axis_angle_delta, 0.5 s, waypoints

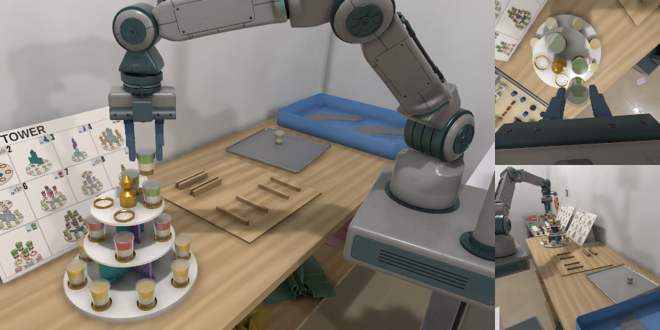R 520 408 303, 1 -1 -100, -78 -63 0, 37. Camera 30 962 630, 41 -81 -43, -88 -47 6

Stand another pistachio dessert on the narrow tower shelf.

position: 2.1 4.5 -5.9; rotation: 0.30 0.21 -0.93 1.1; gripper: 3.1
